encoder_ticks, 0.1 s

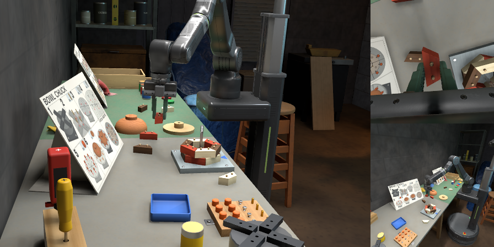R joints -57 53 65 0 62 -20, 445 478 134, 0 -1 -100, -98 22 0, 25. Torso joints 475. Base. Camera 659 1884 527, -21 -94 -28, -98 20 5
1395,2655,2785,2043,2755,1821,25,475,0,0,2048

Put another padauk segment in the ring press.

1340,2684,2723,2048,2784,1779,0,475,0,0,2048
